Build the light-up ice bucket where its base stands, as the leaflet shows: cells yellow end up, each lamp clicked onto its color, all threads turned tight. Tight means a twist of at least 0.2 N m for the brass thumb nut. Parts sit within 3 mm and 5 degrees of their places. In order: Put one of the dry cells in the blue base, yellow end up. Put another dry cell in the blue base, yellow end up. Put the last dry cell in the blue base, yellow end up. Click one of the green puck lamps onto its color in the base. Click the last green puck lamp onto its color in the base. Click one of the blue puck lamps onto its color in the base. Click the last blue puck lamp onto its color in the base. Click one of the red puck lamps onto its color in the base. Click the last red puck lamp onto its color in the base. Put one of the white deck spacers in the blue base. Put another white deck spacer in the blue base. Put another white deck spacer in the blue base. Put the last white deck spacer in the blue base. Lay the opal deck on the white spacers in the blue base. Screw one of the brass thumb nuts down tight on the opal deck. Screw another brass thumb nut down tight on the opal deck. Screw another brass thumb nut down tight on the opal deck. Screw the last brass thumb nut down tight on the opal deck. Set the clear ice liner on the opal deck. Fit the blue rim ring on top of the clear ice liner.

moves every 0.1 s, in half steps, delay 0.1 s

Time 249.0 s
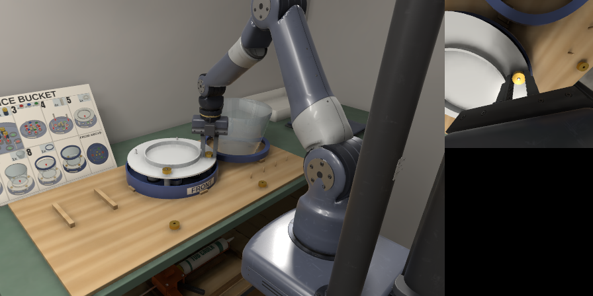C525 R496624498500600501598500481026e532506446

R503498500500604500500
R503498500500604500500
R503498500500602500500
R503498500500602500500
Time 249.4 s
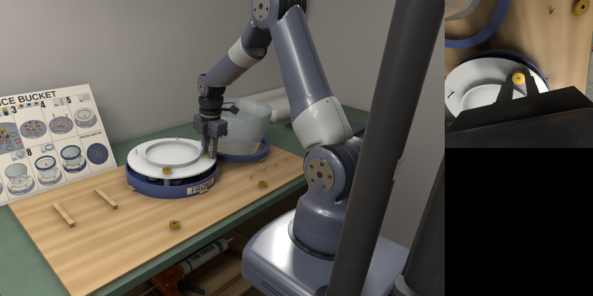C525 R496624498500600501563501422026e532506446

R503498500500602500500
R503498500500604500500
R503498500500604500500
R503498500500602500500
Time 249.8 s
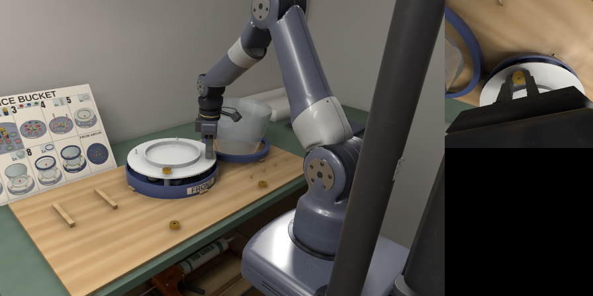C525 R496624498500600501489501401026e532506446

R503498500500594500500
R503498500500558500500
R503498500500520500510
R503498500500504500505
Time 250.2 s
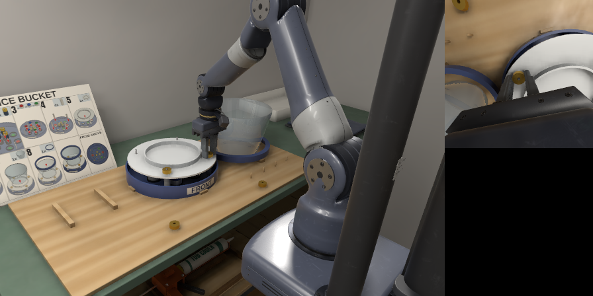C525 R496624498501600501432501427026e532507446

hold
hold
R501498498500492500500
R501498498500456500500
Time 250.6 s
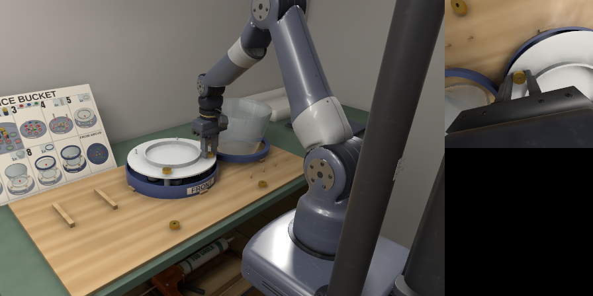C525 R497624498501600501431501428031e532507447

R503498500500418500500
R503500500500400500500
R501500498500398500500
R501498498500398500500
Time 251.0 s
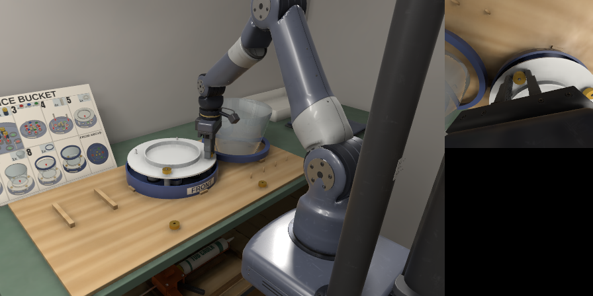C525 R497624498501600501485501401031e532506446

R500498500500398500500
R500500500500396500500
R501500498498398499500
R501498498498398499500
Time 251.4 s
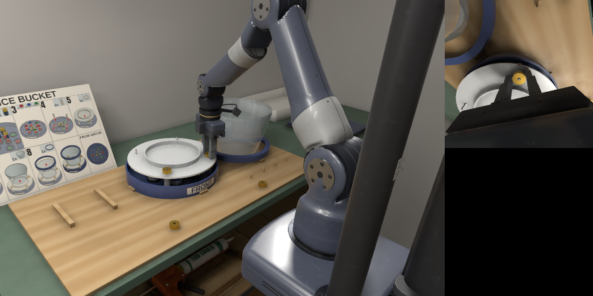C525 R497624498500600502559501419031e532506446

R503498500499398502500
R503498500499398502500
R501498498500396500500
R501500498500398500500
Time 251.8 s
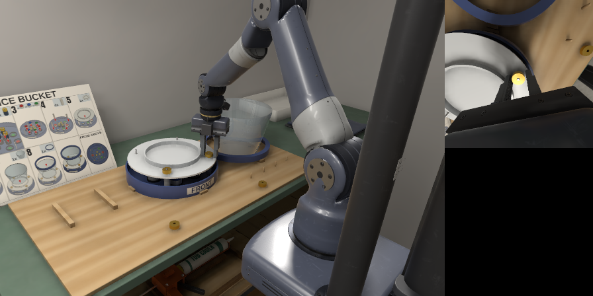C525 R497623498500600501599500484031e532506447

R501500498500396500500
R501500498500398500500
R501498498500398500500
R501498498500396500500
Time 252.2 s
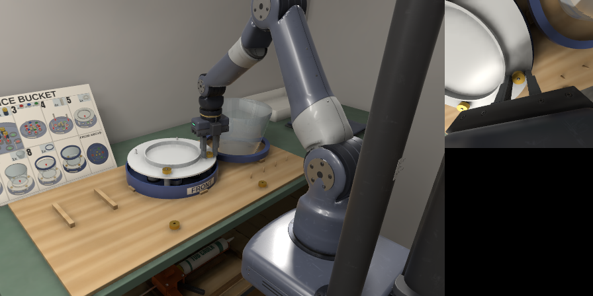C525 R497624498500600501581500558031e532506447

R502498501500398500500
R503498500500398500500
R501500498500398500500
R501500498500398500500
